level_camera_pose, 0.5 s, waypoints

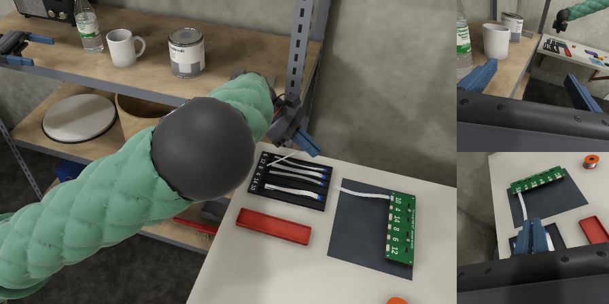R 202 685 672, 73 57 -38, -46 0 -89, 4. L -569 645 1053, 98 7 -18, -18 -1 -98, 110. Camera 831, 0 72 70, 100 1 0
R550671418573557462454500411004 L358661513598507482482499402110

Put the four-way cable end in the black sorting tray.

R543675421572558461453500412000
